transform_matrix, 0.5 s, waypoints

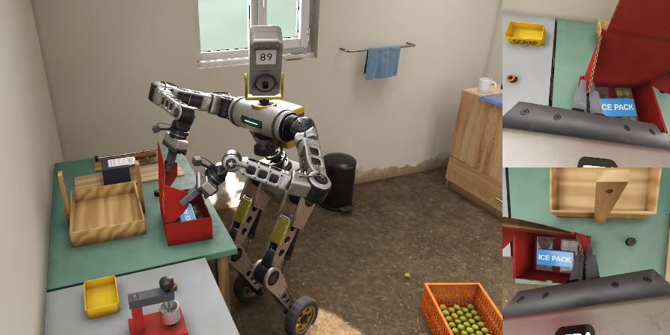R 474 -69 184, 38 -9 -92, -19 -98 1, 2. L 562 146 168, 62 -46 -63, -61 -80 -1, 2. Base. Camera 1307 1242 909, -62 -65 -43, -72 70 -1
right matrix: 0.907 -0.186 0.379 0.474 -0.166 -0.982 -0.085 -0.069 0.388 0.014 -0.922 0.184; gripper: 0.002
left matrix: 0.499 -0.606 0.619 0.562 -0.391 -0.795 -0.464 0.146 0.773 -0.010 -0.634 0.168; gripper: 0.002
base: 0.000 0.000 0.000

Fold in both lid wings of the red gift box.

right matrix: 0.742 -0.433 0.511 0.461 -0.363 -0.901 -0.237 -0.048 0.564 -0.009 -0.826 0.170; gripper: 0.003
left matrix: 0.435 -0.372 0.820 0.542 -0.164 -0.928 -0.334 0.141 0.885 0.011 -0.465 0.152; gripper: 0.003
